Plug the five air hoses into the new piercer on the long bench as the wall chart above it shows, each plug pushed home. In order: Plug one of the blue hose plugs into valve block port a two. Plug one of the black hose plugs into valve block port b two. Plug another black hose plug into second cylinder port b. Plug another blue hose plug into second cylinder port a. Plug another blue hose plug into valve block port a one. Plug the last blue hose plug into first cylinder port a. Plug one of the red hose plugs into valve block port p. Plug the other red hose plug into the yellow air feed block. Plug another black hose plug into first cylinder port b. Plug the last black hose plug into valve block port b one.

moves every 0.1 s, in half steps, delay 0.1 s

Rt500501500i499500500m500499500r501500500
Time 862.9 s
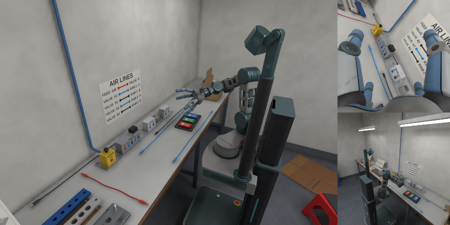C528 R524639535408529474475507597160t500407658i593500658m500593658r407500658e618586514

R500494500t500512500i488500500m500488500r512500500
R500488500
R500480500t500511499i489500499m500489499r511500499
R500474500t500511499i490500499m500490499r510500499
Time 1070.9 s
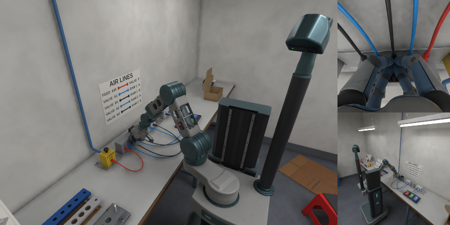C528 R443696505455585529412462472003t500487660i515500660m500509657r489500658e508588453

R470496515507498510500
R471496514510498514500
R471496514512500518500
R471496514512500518500
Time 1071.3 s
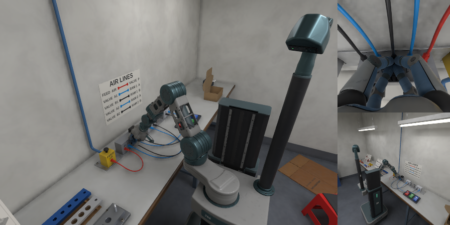C528 R443696505452582530413460471002t500487660i515500660m500509657r489500658e508588453

R471496514510498517500
R471496514511498515500
hold
R470494515506500509500
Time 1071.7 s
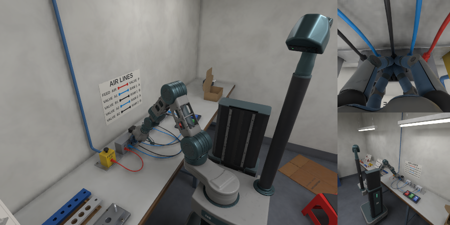C528 R443696505447578534416456469003t500487660i515500660m500509657r489500658e509588454

hold
hold
R481496509
R492498504
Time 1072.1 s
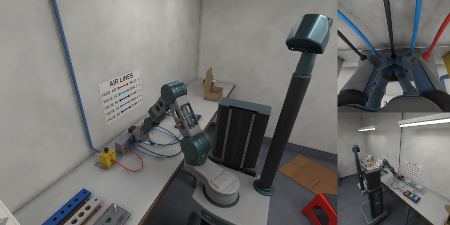C528 R443696505447577534416455470003t500487660i515500660m500509657r489500658e509588454

R500500500
R505500496
R508500496
hold
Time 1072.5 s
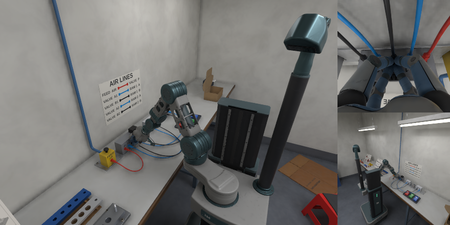C528 R444696504444575535417453469004t500487660i515500660m500510658r489500658e510587454

R507500497
hold
Rt500517491i475500486m500499500r501500500
R503500500t500506497i491500496m500499500
R500500500t500499500i501500500m500501500r499500500
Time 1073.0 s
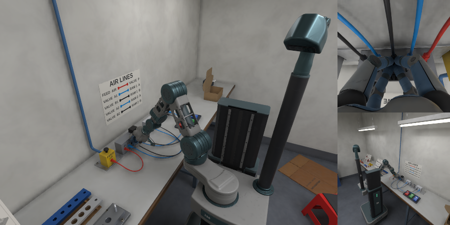C528 R444696504444575535418453468004t500487660i515500660m500511658r488500659e510587454

Rt500497500i503500500m500503500r497500500
R502500501t500495499i505500499m500505499r495500499
R507500497t500484498i515500498m500515500r483500499
R512496494t500483497i516500497m500515500r481500499
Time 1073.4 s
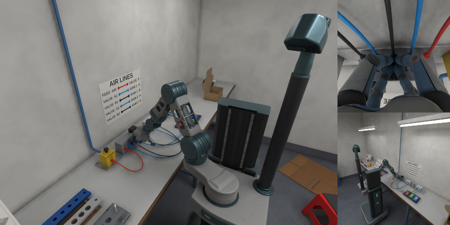C528 R444696504444575535417453469011t500483659i519500659m500513658r485500658e510587454

R517486490t500492498i511500497m500514499r490500499
R520474489t500500499i500500499m500507500r498500500
R524464487t500503500i496500500m500501500r502500500
R525454486i495500501r502500500
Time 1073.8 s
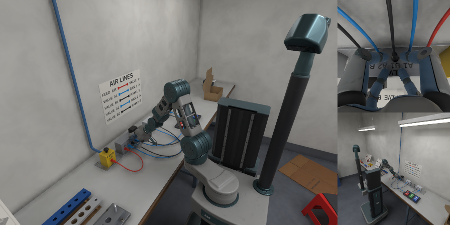C528 R449691502444575535417453468037t500472657i529500657m500528657r472500657e515583450

R530444485t500501500
R534438483m500499500
R538434480e567474450
R539434479
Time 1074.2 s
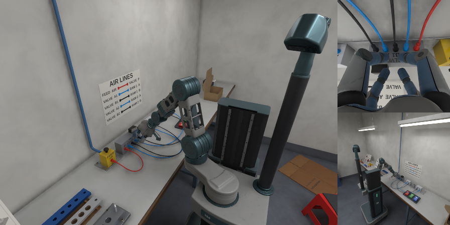C528 R455680499444575536417453469034t500473657i527500658m500527657r473500657e523579443

R538440480
R533448481
R525458486
R521466491
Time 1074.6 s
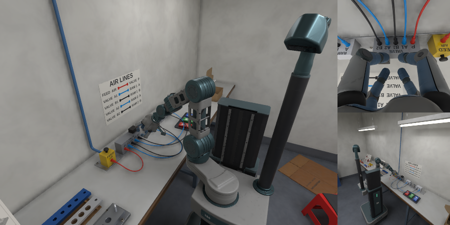C528 R462668495444575536417453468034t500473657i526500658m500526657r473500657e537575431

R512480494
hold
hold
hold
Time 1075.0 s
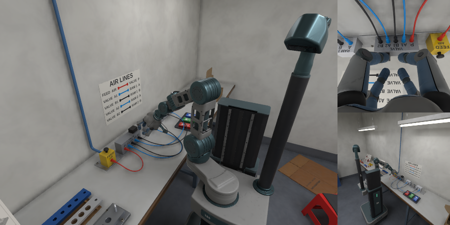C528 R464664493444575535417453469034t500473657i526500658m500526657r473500657e541575427

hold
hold
hold
hold
